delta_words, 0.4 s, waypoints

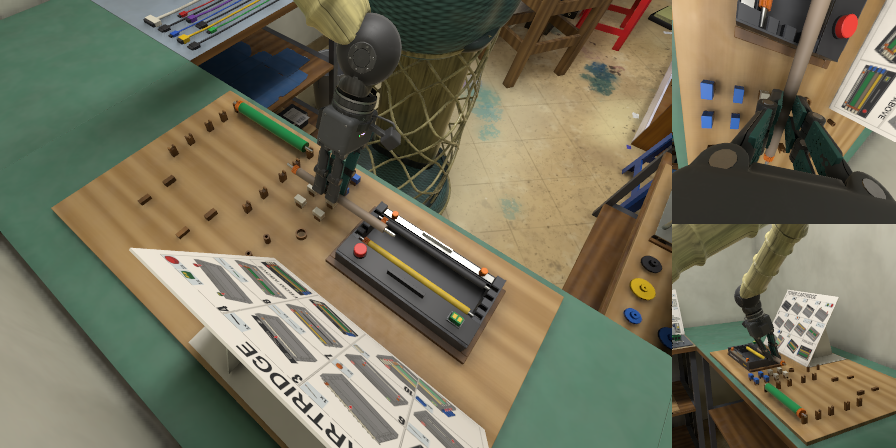R -2 490 382, -22 94 -26, -59 -34 -73, 15. Camera 585, 1 85 52, 100 -1 0

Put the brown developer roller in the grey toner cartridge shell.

R right 114 down 2 near 89 tipnear 9 tipleft 7 close 7
